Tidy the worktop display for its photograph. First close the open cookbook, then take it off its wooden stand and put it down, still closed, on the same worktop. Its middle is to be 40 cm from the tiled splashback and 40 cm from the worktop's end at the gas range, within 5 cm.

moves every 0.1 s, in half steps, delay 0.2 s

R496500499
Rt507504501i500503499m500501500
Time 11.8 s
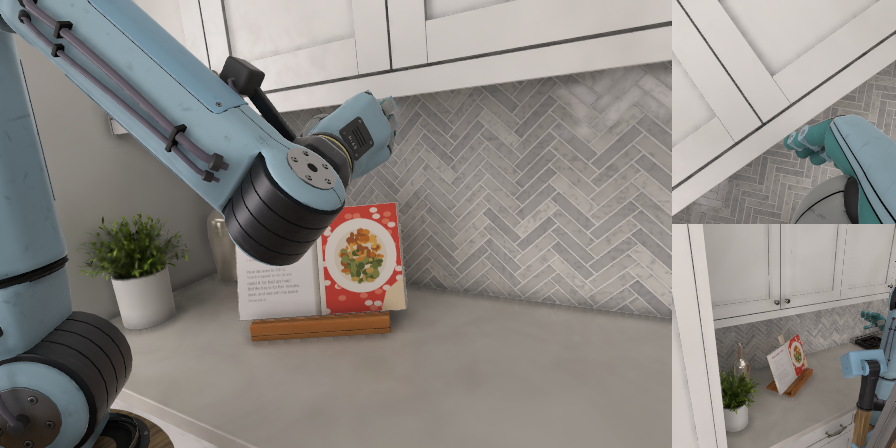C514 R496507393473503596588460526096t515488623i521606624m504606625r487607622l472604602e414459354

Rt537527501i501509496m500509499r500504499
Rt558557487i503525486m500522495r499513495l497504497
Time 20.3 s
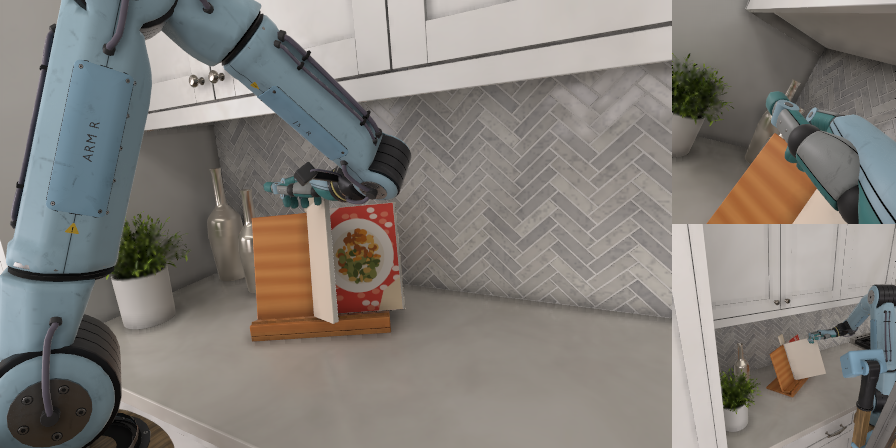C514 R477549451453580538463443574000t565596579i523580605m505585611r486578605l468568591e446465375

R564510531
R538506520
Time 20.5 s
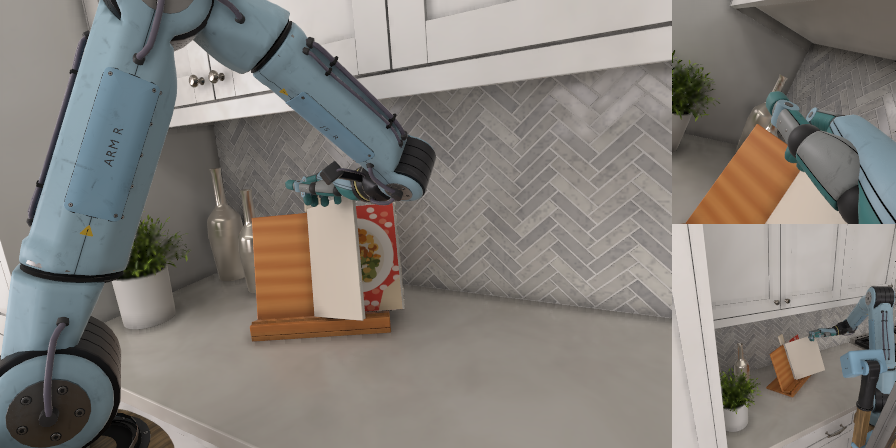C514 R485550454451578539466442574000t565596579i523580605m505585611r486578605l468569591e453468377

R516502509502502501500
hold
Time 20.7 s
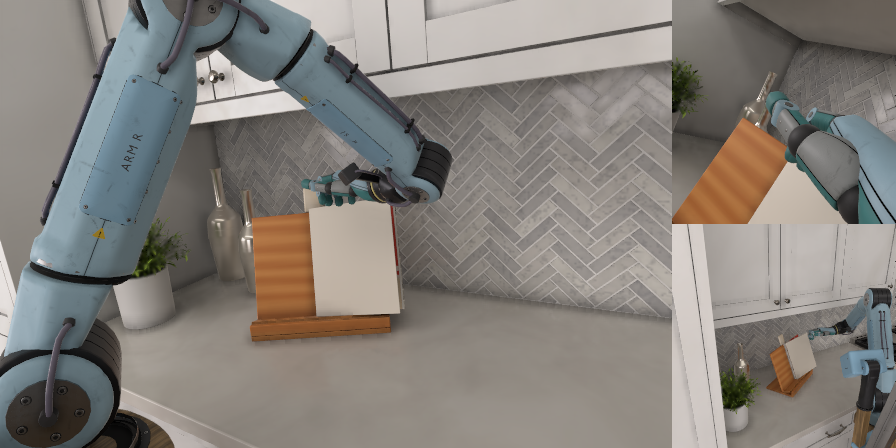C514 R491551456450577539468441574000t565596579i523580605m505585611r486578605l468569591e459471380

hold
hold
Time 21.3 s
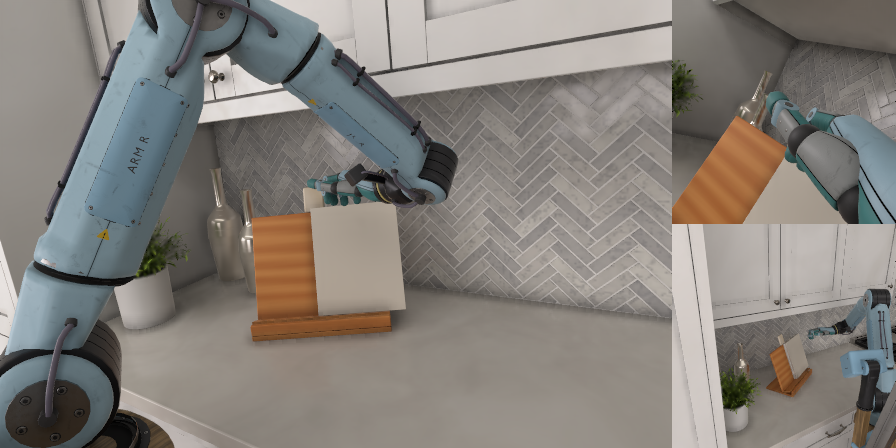C514 R492551457450577540469441574000t565596579i523580605m505585611r486578605l468569591e461473380

hold
Rt502497502i500501503
Rt511480514i499506512m500502503r500502502l500500501
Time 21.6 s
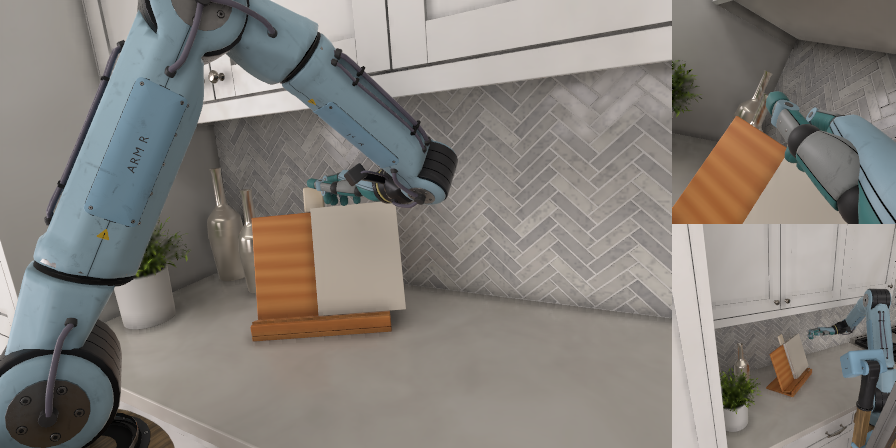C514 R492551457450577540469441574000t565596579i523580605m505585611r486578605l468569591e461472380

Rt507449532i499515518m500507507r501508509l501505507
Rt480421542i498520515m500513511r501518514l502517514
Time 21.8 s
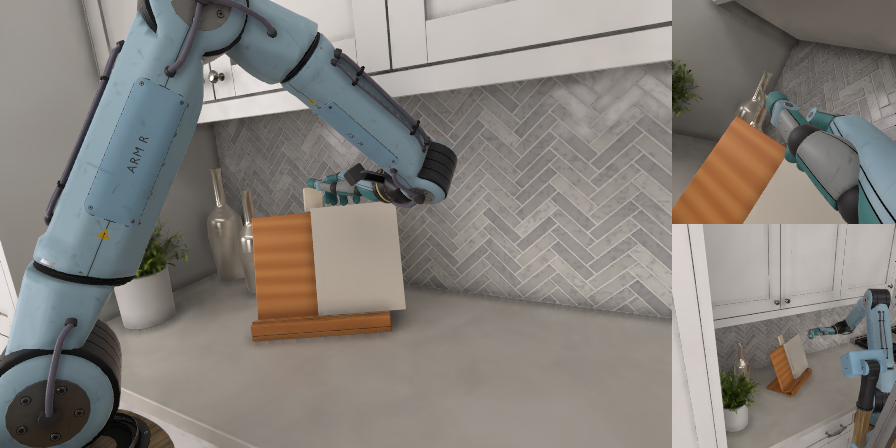C514 R492551457450577540469441574000t565595580i523581606m505585611r486578605l468569591e461472380

Rt443415530m499518510r501520512l502532509
Rt446441513i499505502r501516506l502531501
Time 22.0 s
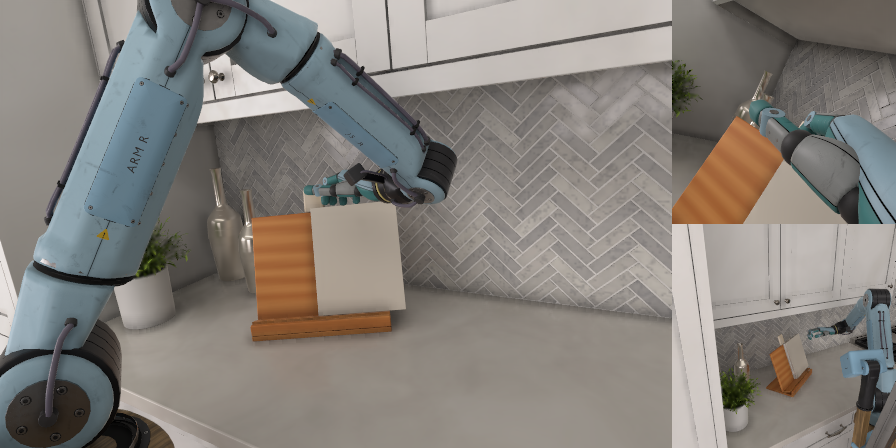C514 R492551457450577540469441574000t575575594i522589618m505588615r487581609l469570593e461472380

Rt466468499i500503499r500508502l502516498
Rt487488497m500502501r500504501
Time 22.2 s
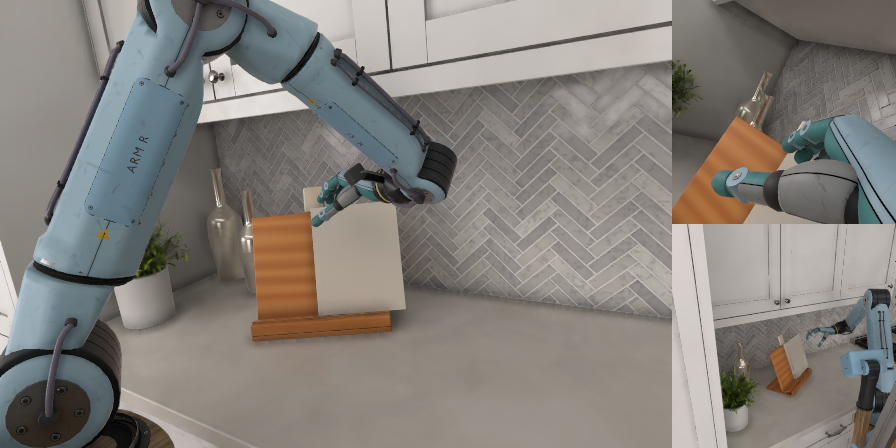C514 R492551457450577540469441574066t551519624i521603625m505599623r487596619l470588605e461472380

Rm500501500r500503500l501499501
R503502500498500503500t498506501i500498500m500495500r500495500l501498501
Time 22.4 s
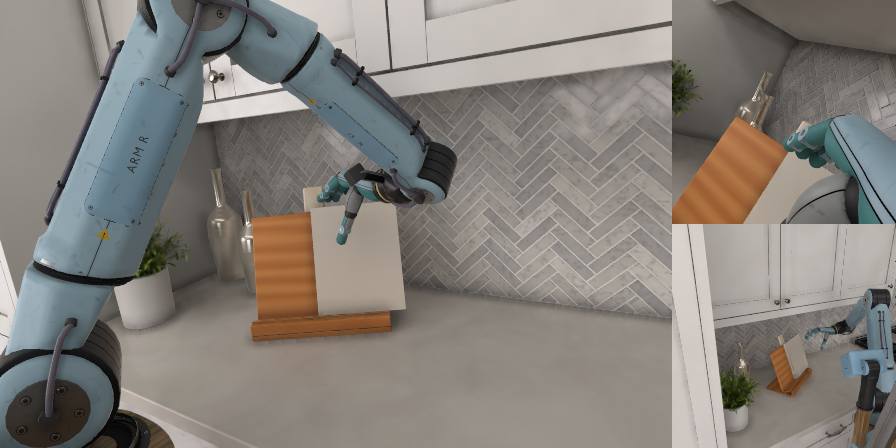C514 R492551457450577540469441574096t520492625i521604625m504606625r488604621l471605601e461472380

R515506503491502509500t499510501i500496500m500492500r500490500l501495503
R531514508486504517500t500512501i500493500m500489500r500488500l501493503
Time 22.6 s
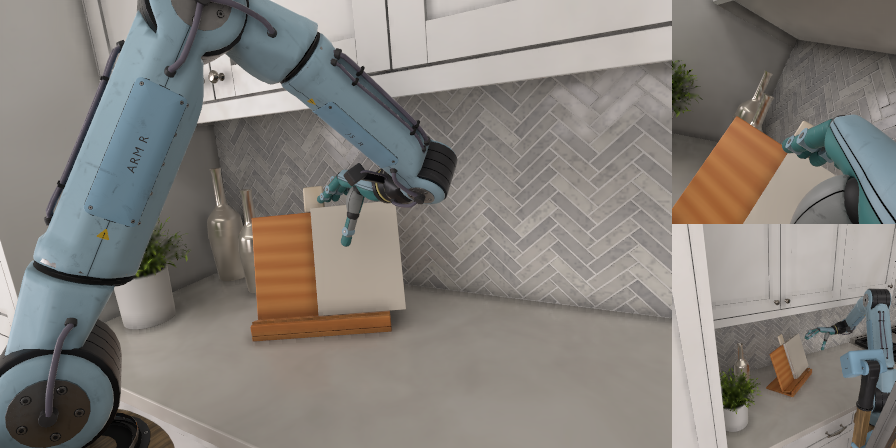C514 R492551457450577540469441574096t516488623i521602625m504606625r488605622l471604602e461472380

R547520514478506524500t500511500i500495499m500489500r500489500l500494503
R557524516475508529500t500511500m500489500r500489500l500493503
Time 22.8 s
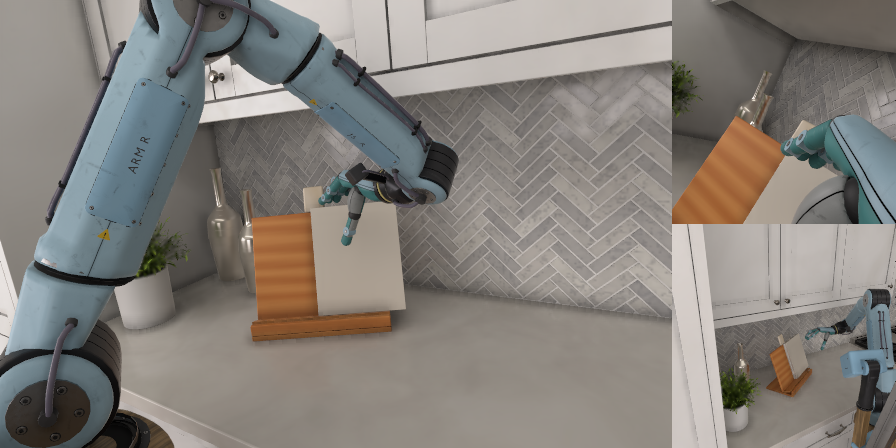C514 R493551457449576539470441575090t515494624i521597627m504602625r488600622l472602603e462473381

R563526518472510532500t500510500i500496499m500489500r500495500l500494503
R566528518471510533500t500505500i500493499m500495500r500495500l500492503
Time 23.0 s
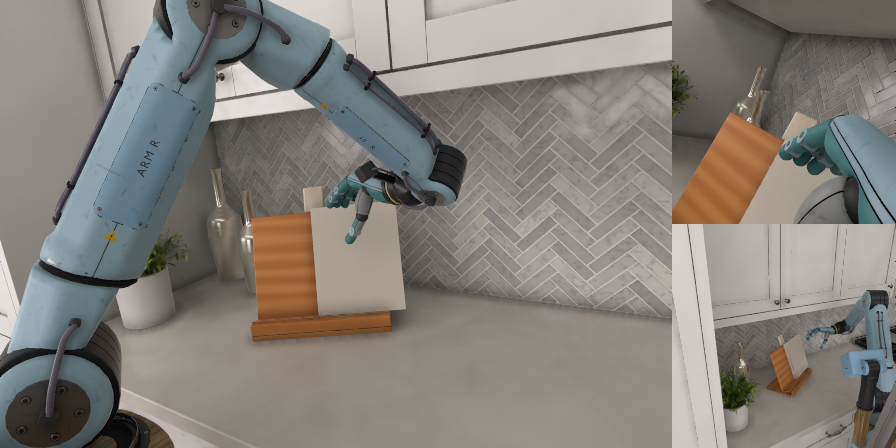C514 R496552458445575536475444579077t515501625i521592627m504595625r488593621l472597606e465475382

R566528518473510535500t500503500i500491500m500495500r500496500l500491502
R567530516471510533500t500505500i501500500m500498500
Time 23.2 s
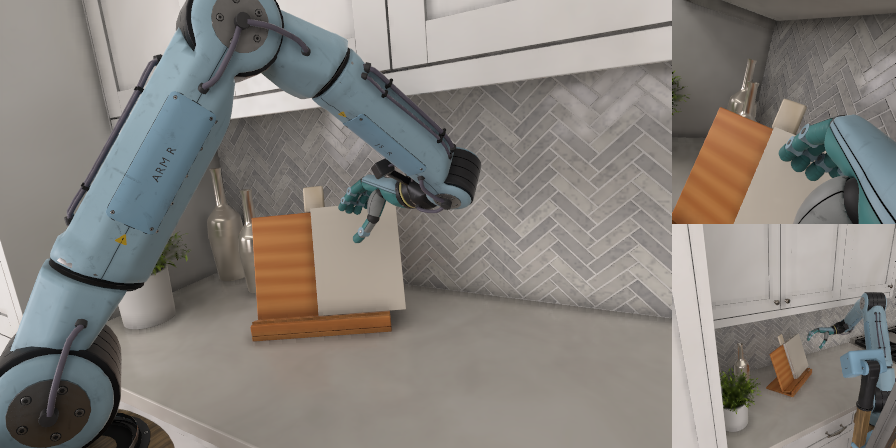C514 R502554459439573532482448584066t515508625i521591626m504588625r488587622l472593608e470479385

R566530518471510533500t501519498i500495500m500494499
R564528516471510533500t499500500i500498500m500499500
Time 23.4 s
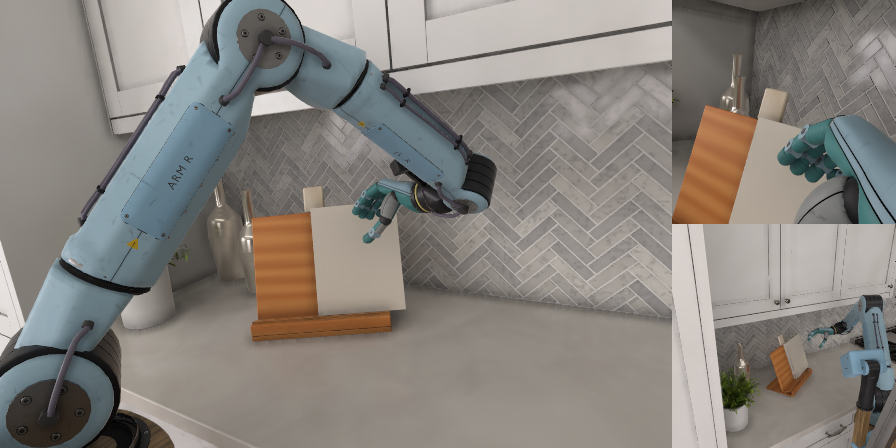C514 R507557461433569528489454588060t515510625i521585625m504585625r488585621l472587610e475484387

R563528518471510533500t500507499i500492499m500497500
R562528520473510535500t499490501i500500499m500501501
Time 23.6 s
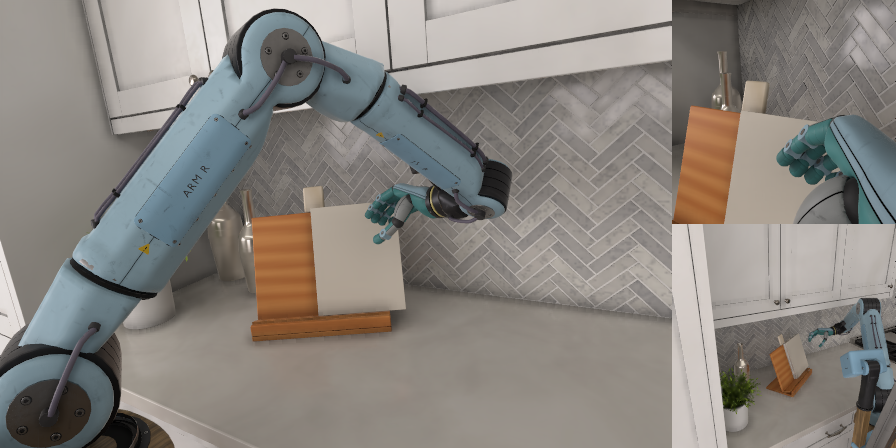C514 R513559462427564524496461592052t515516624i521585626m504583625r488583622l472584610e480489390

R559530520473510535500i500501500m500501500
R558530522473510535500t500493500
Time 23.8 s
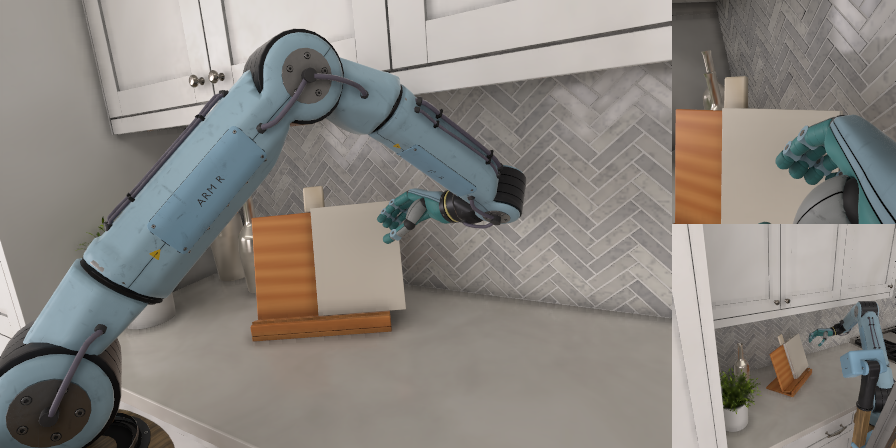C514 R518561463421558521502468595048t515518624i521581625m504581625r488583622l472584610e485494392

R553530523471510533500
R550530526471510533500
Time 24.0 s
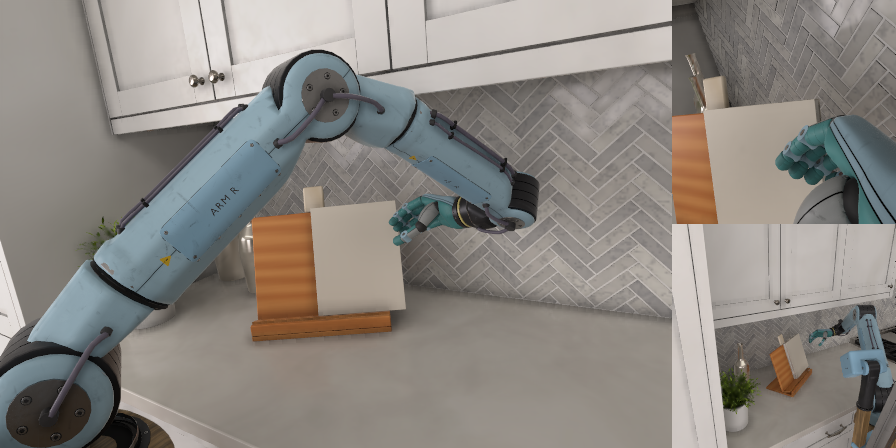C514 R523563465416552519507476597052t515514625i521581625m504582625r488583622l472584610e490500394

R542530530471510533500
R537530534471510533500
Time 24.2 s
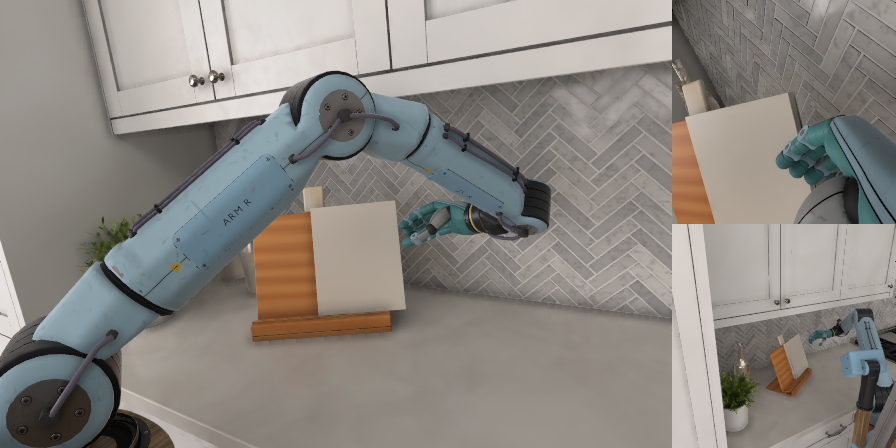C514 R528566467412545517512485598055t515512624i521582625m504582625r488583622l472584610e494506396

R529528538472510532500
R519528543471508533500
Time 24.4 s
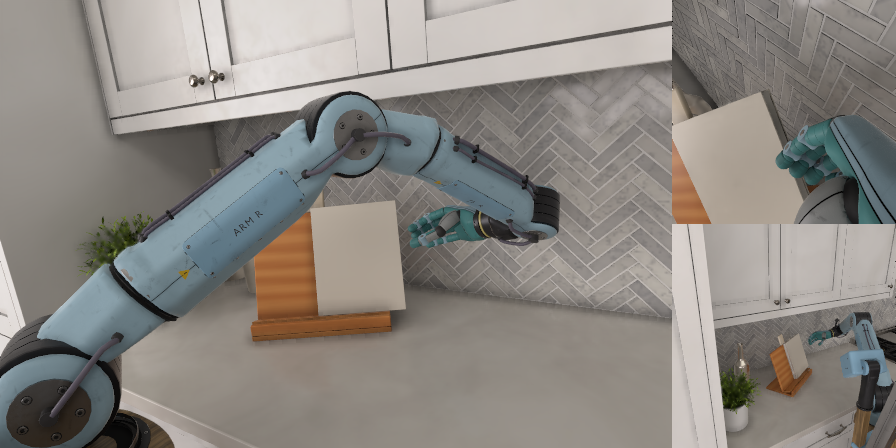C514 R532568469409537516515495599056t515512624i521582625m504582625r488583622l472584610e497512398

R506528551473508535500
R494528557474510533500
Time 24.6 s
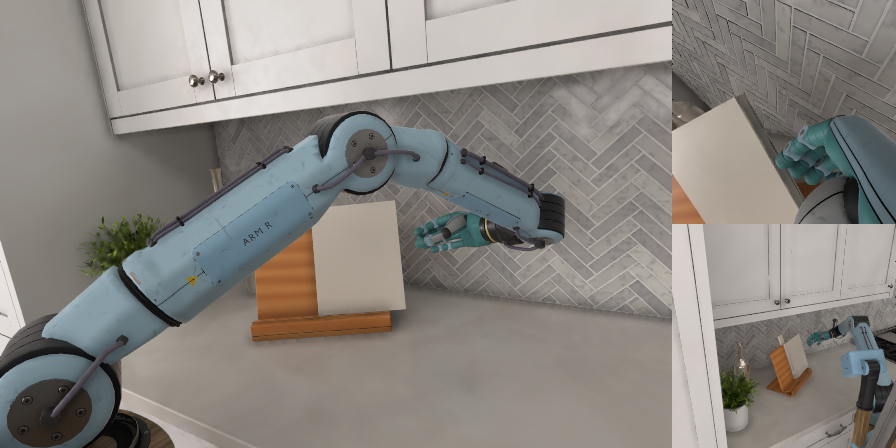C514 R535570472406530516518505598056t515512624i521582625m504582625r488583622l472584610e499518400

R487526560475510531500
R484522553477508525500
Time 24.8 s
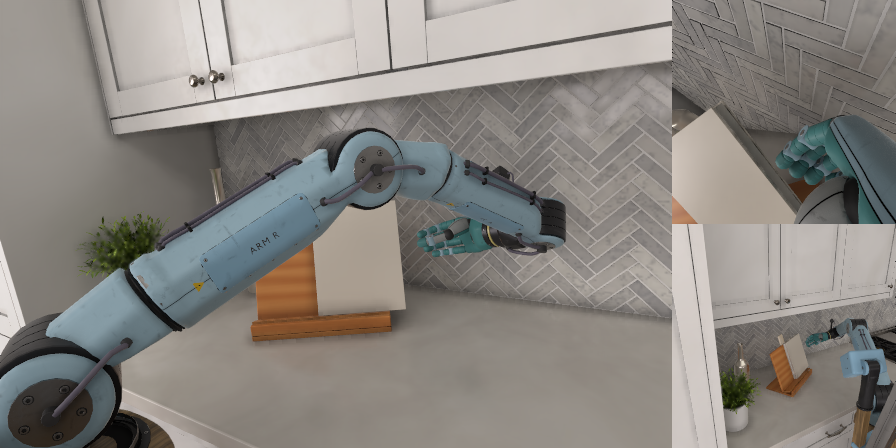C514 R536572476404521516519514597056t515512624i521582625m504582625r488583622l472584610e501523402

R487518542482506522500
R489512529488504513500
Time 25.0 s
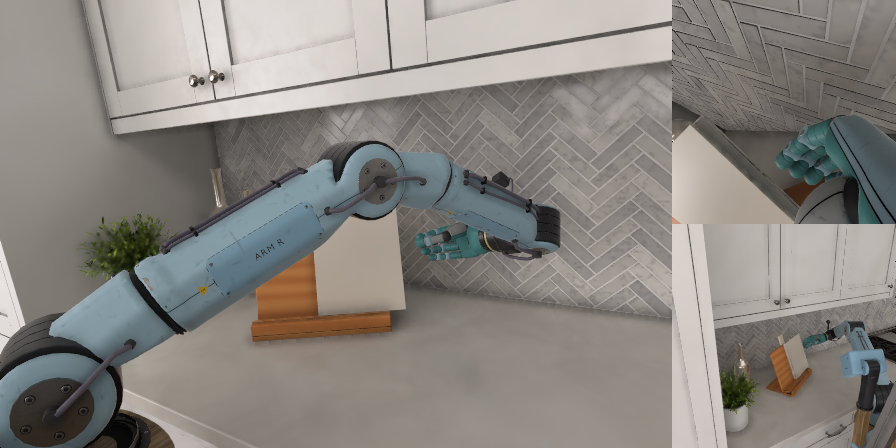C514 R536574481402514517520523595056t515512624i521582625m504582625r488583622l472584610e501527405

R491506516
hold
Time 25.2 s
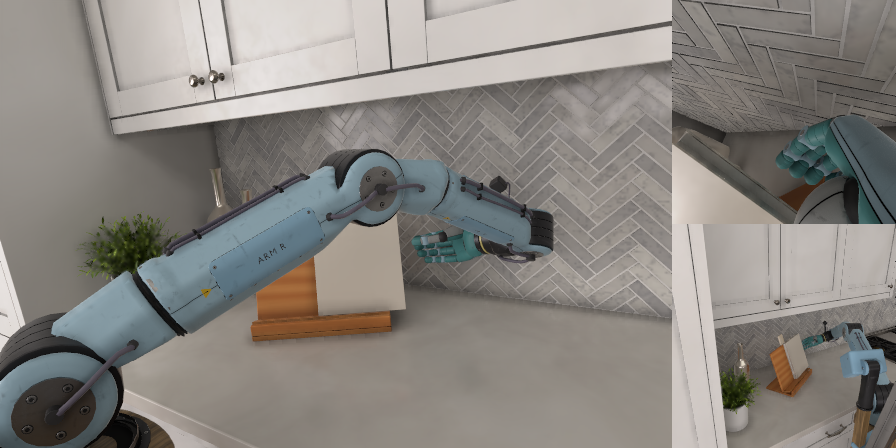C514 R535576485402508518520530593056t515512624i521582625m504582625r488583622l472584610e501529407

hold
hold
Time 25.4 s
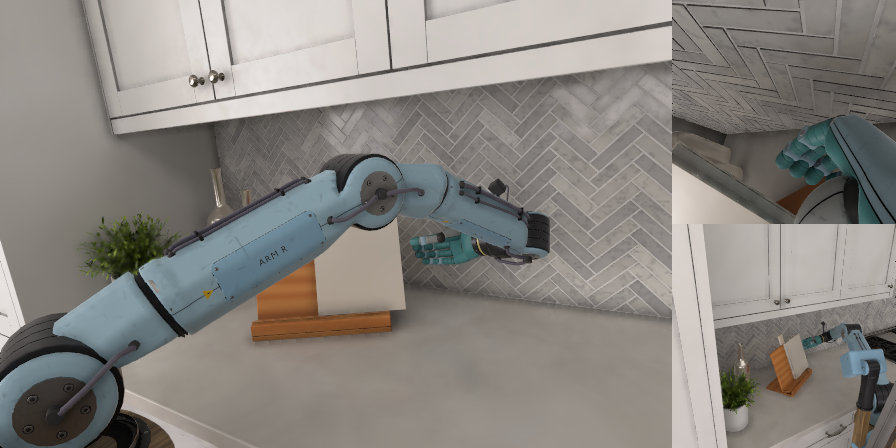C514 R534576487402505519520533592056t515512624i521582625m504582625r488583622l472584610e501530408

R497498498500500500500
R493500500t500503500i500498500m500498500r500498500
R477500501t500506500i500495500m500495500r500495500l500497500e491496509
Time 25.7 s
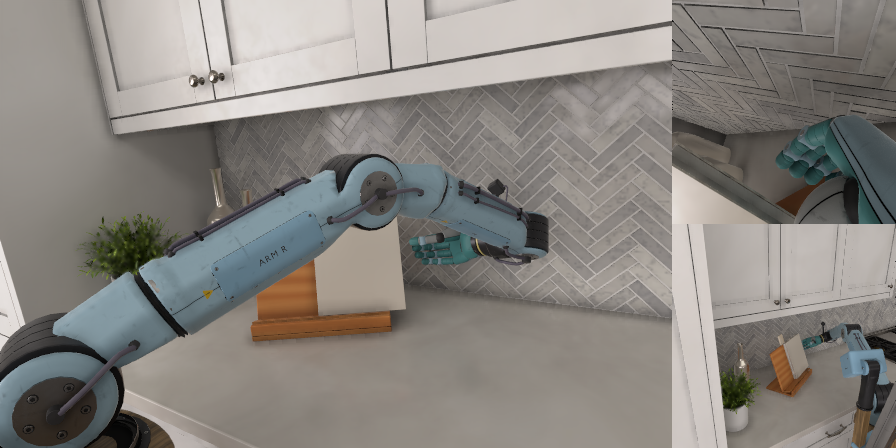C514 R534576488402505519520534592056t515512624i521582625m504582625r488583622l472584610e501530408

R455500505i500495500r500495500
R438500507t500504500i500495500m500495500r500495500l500497500
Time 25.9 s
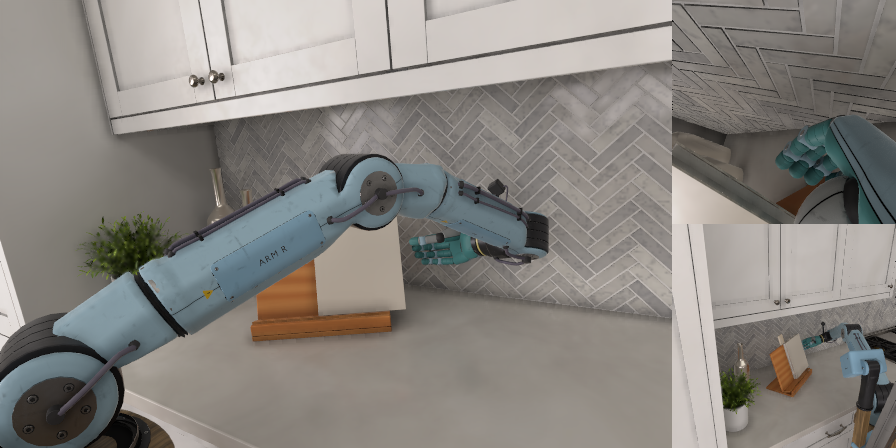C514 R534577488402505519520534592053t515513624i521581625m504581625r488582622l472584610e501530408

R431500507t500504500i500495500m500495500r500495500l500497500
R435502508i500495500m500495500r500495500l500497500
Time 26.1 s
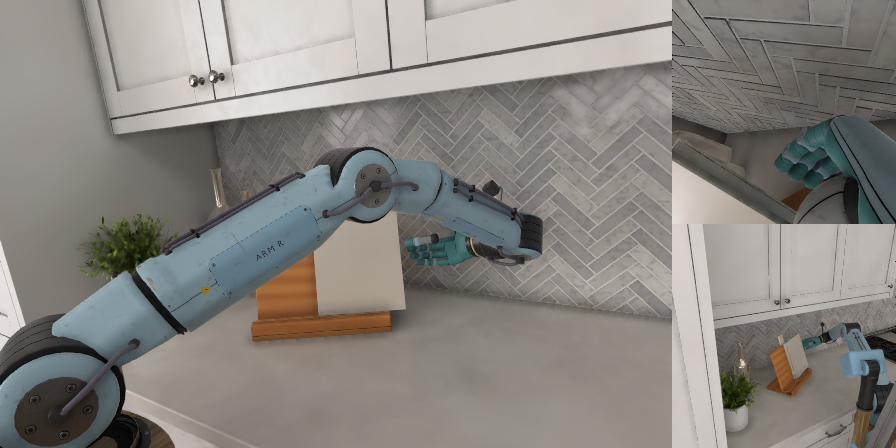C514 R531577488402505519520534592046t515517624i521577625m504578625r488578622l472581610e500528409

R444502507t500503500i500495500m500495500r500495500l500497500
R463502503t500504500i500495500m500495500r500495500l500497500
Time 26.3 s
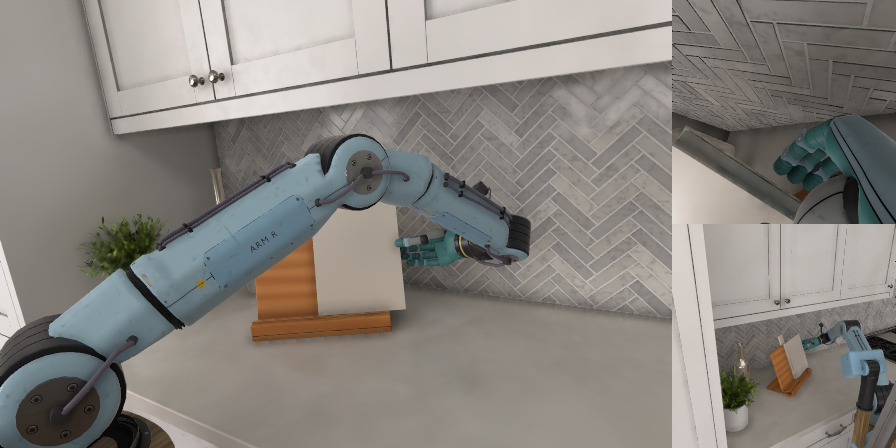C514 R525577489402505519520534592041t515519624i521574625m504575625r488575622l472580610e497523409

R477500501i500495500m500495500r500495500l501497500
Rt500504500i500495500m500495500r500495500l501497500
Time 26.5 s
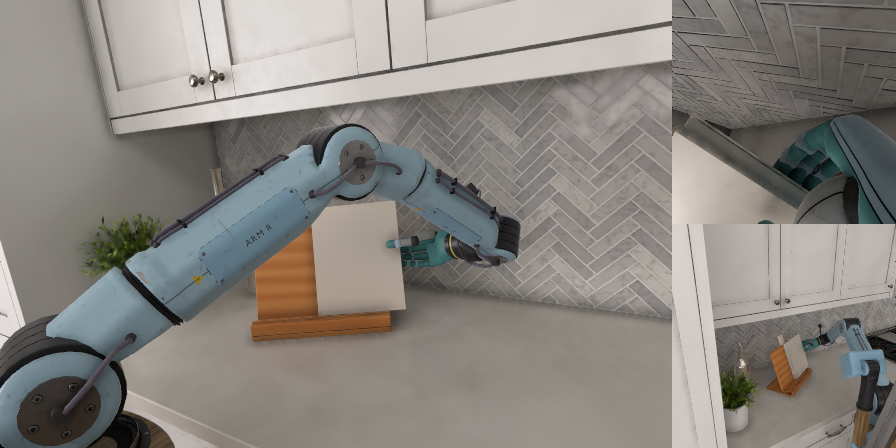C514 R521577489402505519520534592036t515520624i521571625m504572625r488572622l472578610e495520410

Rt500504500i500495500m500495500r500495500l500497500
Rt500504500i500495500m500495500r500495500l500497500
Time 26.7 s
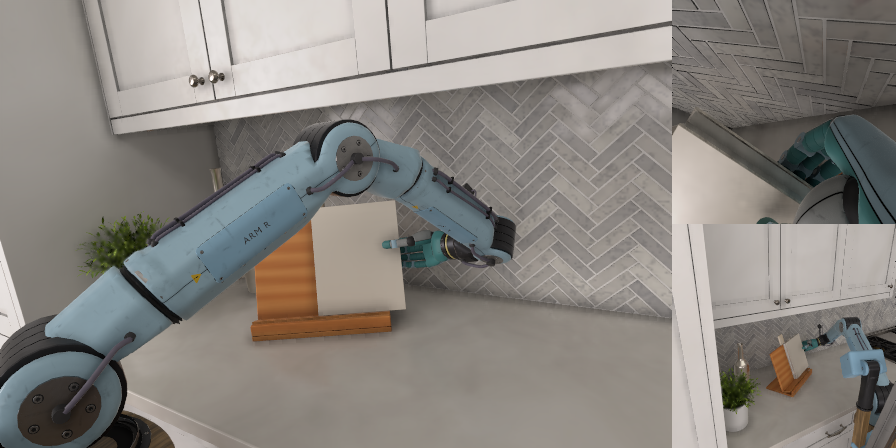C514 R520577489402505519520534592031t515522624i521568625m504568625r488569622l472576610e494518410

Rt500504500i500495500m500495500r500495500l500497500
Rt500504500m500495500r500495500l500496500
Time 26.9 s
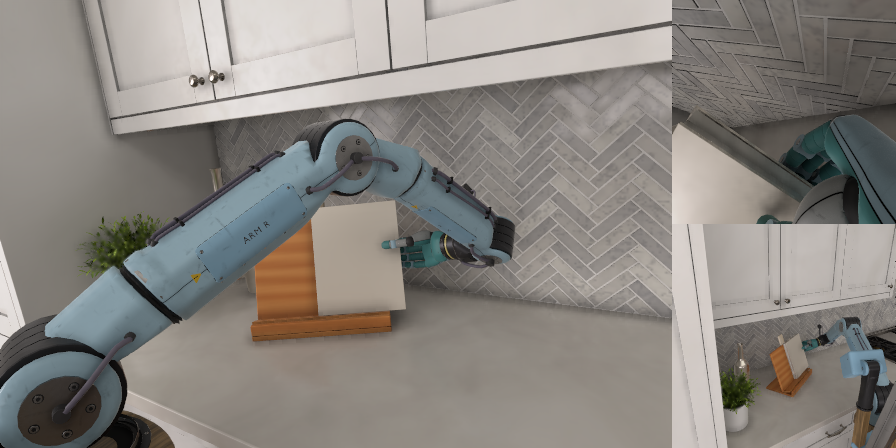C514 R519577489402505519520534592025t515525624i521565626m504565625r488566622l472574610e494518410

Rt500504500i500500499m500501500r500500499l500496500
R497498498t500502500m500501500r500501500l500495500
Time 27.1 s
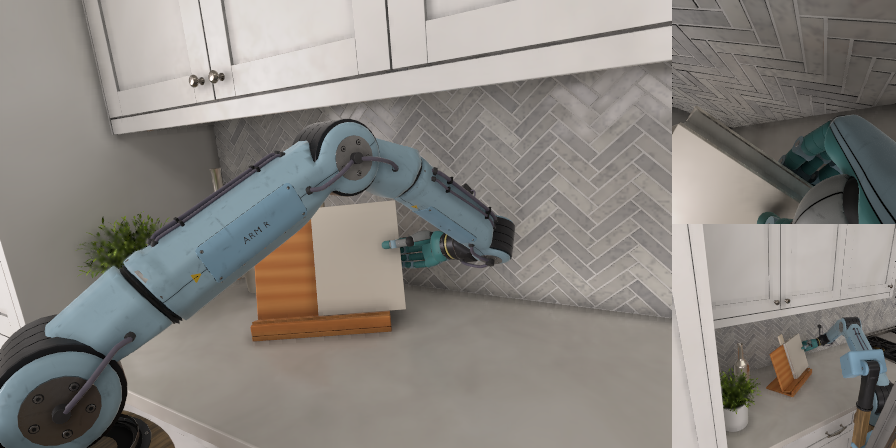C514 R519577490402505519520534592021t515527624i521563626m504563626r488564622l472572610e494518410

Rt501516495i500490497m500495498r500498499l500493500
Rt503530488i499480494m500489496r500496499l500491500
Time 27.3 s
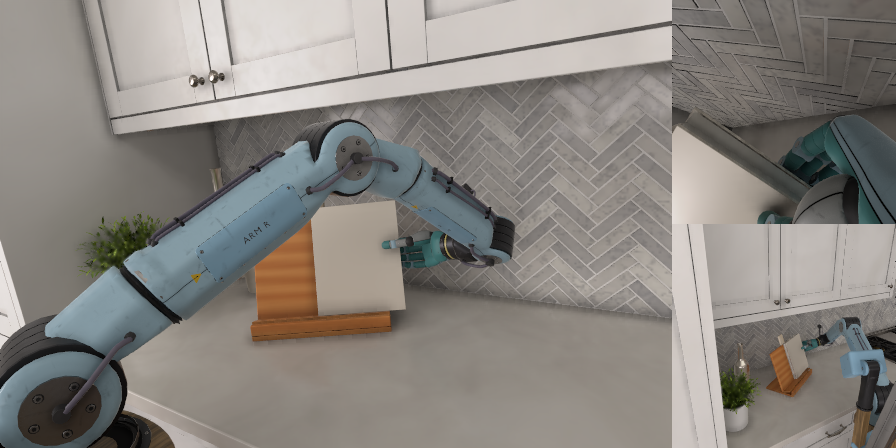C514 R519577490402505519520534592020t515528625i521563625m504563626r488563622l472569610e494518410

Rt505540479i499474490m501485494r500493498l500491499
Rl501496499
